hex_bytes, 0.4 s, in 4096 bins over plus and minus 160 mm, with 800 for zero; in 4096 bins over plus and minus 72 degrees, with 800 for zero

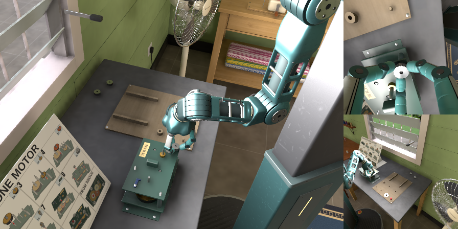R 83 797 675, 0 100 0, 47 0 -88, 23, tips 0 -20 152, 18 10 152, -17 10 152. Base. Camera 892, 6 70 71, 100 -9 0

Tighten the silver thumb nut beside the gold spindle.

8037FC7F87F780B2E9CD28007ED80482780F8077EA812801800800800
